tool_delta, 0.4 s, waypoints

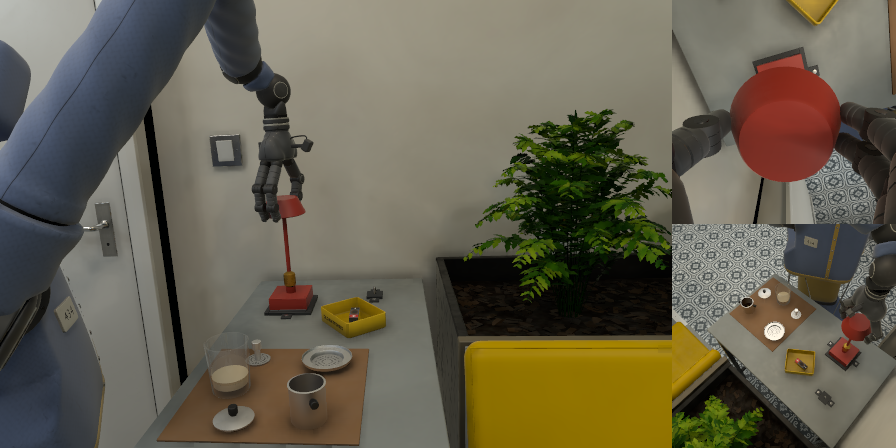R -135 210 1158, 1 100 1, -43 1 -90, 93, tips 0 -57 177, 15 58 178, -15 58 178. Base. Camera 1279, -1 22 98, 100 6 0

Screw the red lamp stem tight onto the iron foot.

R501500501500500594486t500526497i500479499m500478498 B500500500
